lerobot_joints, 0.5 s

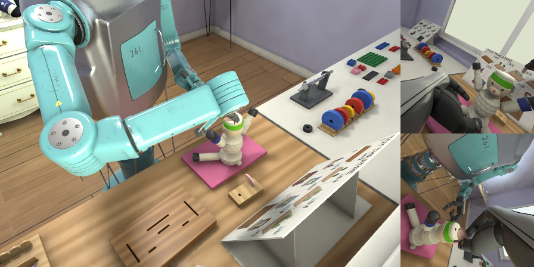R joints 71 46 -62 97 114 -71 -96, 472 -116 990, 31 37 -88, -64 76 9, 0, tips 15 40 125, 16 56 126, 6 45 63. L joints -3 24 -47 118 -41 -33 130, 385 6 852, 39 -84 -37, -91 -42 0, 27, tips 15 -18 124, 15 -76 125, 7 -43 74. Torso joints 307. Base. Camera 612 -671 1460, -29 67 -68, 92 38 -2
{"right_j1.pos": 71.1, "right_j2.pos": 45.5, "right_j3.pos": -62.3, "right_j4.pos": 97.4, "right_j5.pos": 114.0, "right_j6.pos": -71.1, "right_j7.pos": -95.9, "right_grip.pos": 0, "right_thumb_x.pos": 15.1, "right_thumb_y.pos": 40.5, "right_thumb_z.pos": 124.7, "right_index_x.pos": 16.0, "right_index_y.pos": 56.2, "right_index_z.pos": 125.7, "right_middle_x.pos": 6.5, "right_middle_y.pos": 44.9, "right_middle_z.pos": 63.1, "left_j1.pos": -3.1, "left_j2.pos": 24.3, "left_j3.pos": -46.8, "left_j4.pos": 118.3, "left_j5.pos": -41.5, "left_j6.pos": -32.6, "left_j7.pos": 129.6, "left_grip.pos": 28, "left_thumb_x.pos": 14.7, "left_thumb_y.pos": -17.7, "left_thumb_z.pos": 124.2, "left_index_x.pos": 15.0, "left_index_y.pos": -76.4, "left_index_z.pos": 125.2, "left_middle_x.pos": 6.5, "left_middle_y.pos": -43.3, "left_middle_z.pos": 73.7, "t1.pos": 307.0, "forward.pos": 0.0, "left.pos": 0.0, "turn_left.pos": 0.0}

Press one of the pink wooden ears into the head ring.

{"right_j1.pos": 73.1, "right_j2.pos": 36.2, "right_j3.pos": -63.9, "right_j4.pos": 92.1, "right_j5.pos": 116.1, "right_j6.pos": -81.9, "right_j7.pos": -104.8, "right_grip.pos": 0, "right_thumb_x.pos": 16.3, "right_thumb_y.pos": 53.0, "right_thumb_z.pos": 120.5, "right_index_x.pos": 18.0, "right_index_y.pos": 44.6, "right_index_z.pos": 120.7, "right_middle_x.pos": 6.4, "right_middle_y.pos": 45.0, "right_middle_z.pos": 63.0, "left_j1.pos": -3.1, "left_j2.pos": 24.3, "left_j3.pos": -46.8, "left_j4.pos": 118.3, "left_j5.pos": -41.4, "left_j6.pos": -32.6, "left_j7.pos": 129.6, "left_grip.pos": 28, "left_thumb_x.pos": 14.9, "left_thumb_y.pos": -17.8, "left_thumb_z.pos": 124.2, "left_index_x.pos": 15.0, "left_index_y.pos": -76.4, "left_index_z.pos": 125.1, "left_middle_x.pos": 6.5, "left_middle_y.pos": -43.3, "left_middle_z.pos": 73.8, "t1.pos": 307.0, "forward.pos": 0.0, "left.pos": 0.0, "turn_left.pos": 0.0}
